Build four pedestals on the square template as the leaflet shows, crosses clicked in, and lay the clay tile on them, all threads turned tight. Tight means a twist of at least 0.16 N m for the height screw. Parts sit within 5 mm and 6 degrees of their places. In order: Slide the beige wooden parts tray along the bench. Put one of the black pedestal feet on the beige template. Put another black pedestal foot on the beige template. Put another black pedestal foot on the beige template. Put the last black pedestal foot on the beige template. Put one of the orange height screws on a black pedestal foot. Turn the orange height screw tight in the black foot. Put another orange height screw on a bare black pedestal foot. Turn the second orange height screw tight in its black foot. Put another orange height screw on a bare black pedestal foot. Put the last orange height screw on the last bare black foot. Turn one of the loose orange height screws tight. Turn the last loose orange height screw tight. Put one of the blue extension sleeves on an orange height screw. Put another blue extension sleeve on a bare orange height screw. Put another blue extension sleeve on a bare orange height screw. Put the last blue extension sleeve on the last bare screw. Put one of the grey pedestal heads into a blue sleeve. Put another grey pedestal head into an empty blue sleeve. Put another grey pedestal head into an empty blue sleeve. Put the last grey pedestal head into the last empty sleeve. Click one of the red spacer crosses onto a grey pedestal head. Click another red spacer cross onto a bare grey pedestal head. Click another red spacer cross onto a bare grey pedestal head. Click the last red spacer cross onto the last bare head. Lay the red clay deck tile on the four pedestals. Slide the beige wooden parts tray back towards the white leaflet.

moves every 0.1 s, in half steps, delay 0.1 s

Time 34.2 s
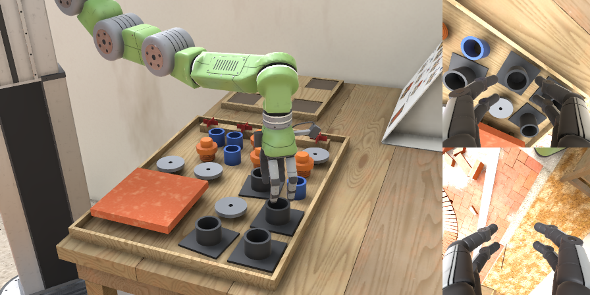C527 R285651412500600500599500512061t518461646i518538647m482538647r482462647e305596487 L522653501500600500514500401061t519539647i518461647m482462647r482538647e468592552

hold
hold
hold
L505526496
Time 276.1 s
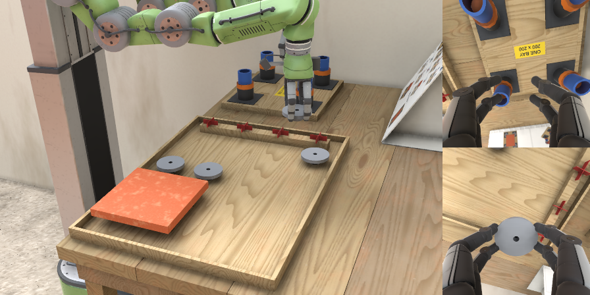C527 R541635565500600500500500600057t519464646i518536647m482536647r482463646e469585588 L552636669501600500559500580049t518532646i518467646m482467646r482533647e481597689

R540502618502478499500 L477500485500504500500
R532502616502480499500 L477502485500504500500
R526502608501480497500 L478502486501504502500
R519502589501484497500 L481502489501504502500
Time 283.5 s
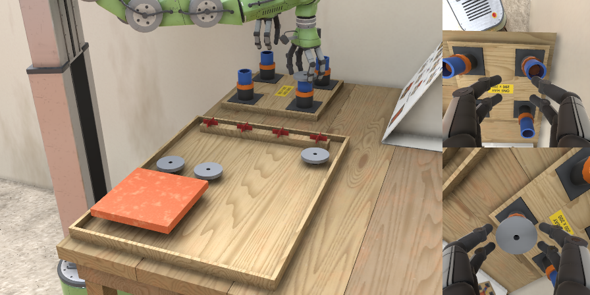C527 R558644653500600500451500587078t519453646i518547647m482547647r482453646e483586636 L533636710501600500542500591049t518532646i518467646m482467646r482533647e461598714

R462468510500496500500 Lt500514500i500486500m500486500r500514500
R437480517500492500500
R418494523501490502500
R402502523499490503500
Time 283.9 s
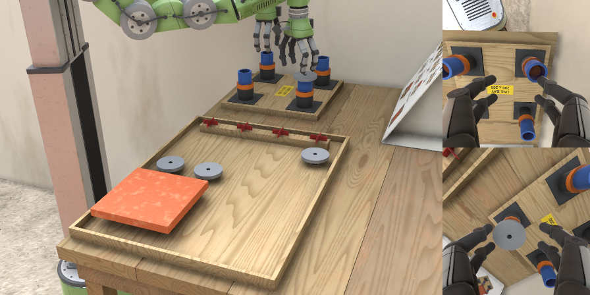C527 R551637655501600500449501586078t519453646i518547647m482547647r482453646e477589636 L533637710500600500542500591072t518545647i518456647m482456647r482544647e461599714

R399504521499490503500
R400504518499488503500
R409504514499490503500
R428504508499492503500
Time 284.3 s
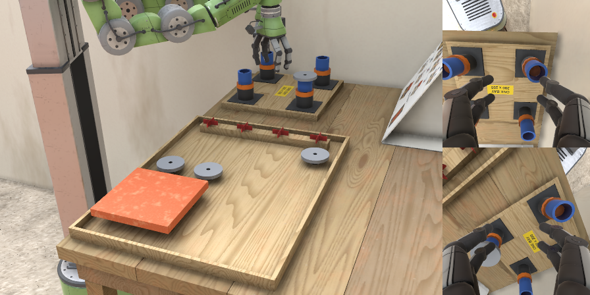C527 R530637660502600500443501582078t519453646i518547647m482547647r482453646e460597636 L533637710500600500542500591077t518547646i518453646m482453646r482546647e461599714

R447504506500494504500 L504502498
R471502501
R491502500501498502500
hold
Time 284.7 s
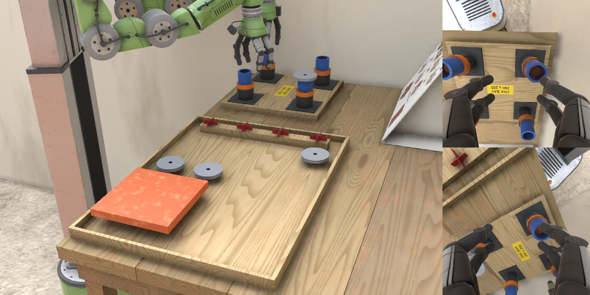C527 R518637662501600500439501579078t519453646i518547647m482547647r482453646e450599635 L533637710500600500542500591077t518547646i518453646m482453646r482546647e461599714

Re499480503
Re499478503
hold
hold
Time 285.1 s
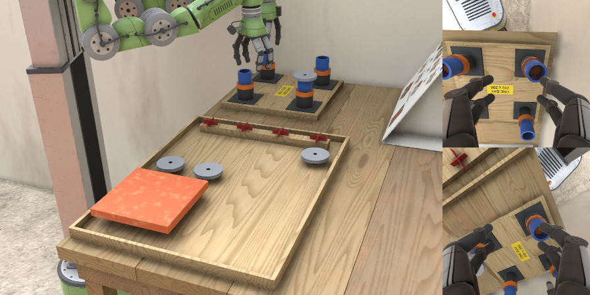C527 R518637662501600500439501579078t519453646i518547647m482547647r482453646e450598635 L533637710500600500542500591077t518547646i518453646m482453646r482546647e461599714

hold
R504504498
Re502490504
L503502496
hold
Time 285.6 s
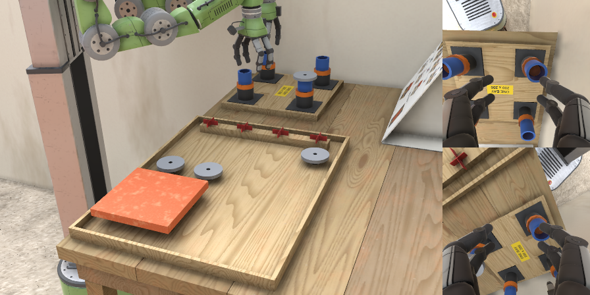C527 R518637662501600500439500579078t519453646i518547647m482547647r482453646e450598635 L533637710500600500542500591077t518547646i518453646m482453646r482546647e461599714

hold
hold
B500500498
B500500492
B500499483
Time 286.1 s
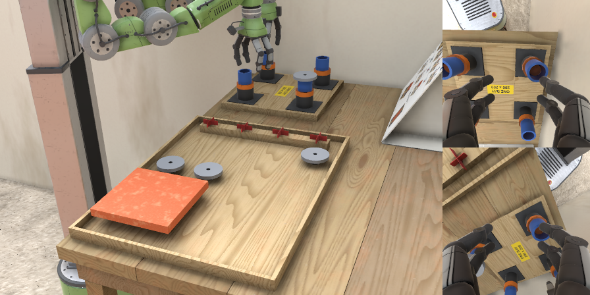C527 R518637662501600500439501579078t519453646i518547647m482547647r482453646e450598635 L534637709501600500542500591077t518547646i518453646m482453646r482546647e461599714

B500499473
B499499464
B498499455
B498498447
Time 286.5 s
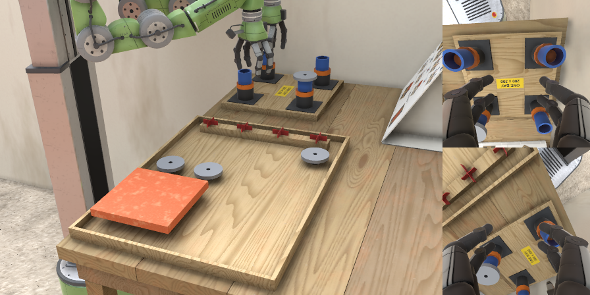C527 R518638650500600500446500584078t519453646i518547647m482547647r482453646e447598630 L537638697500600500549500587077t518547646i518453646m482453646r482546647e464599709

B497498440
R495496503500500500500 L495496503 B497499433
B496499427
B497498423
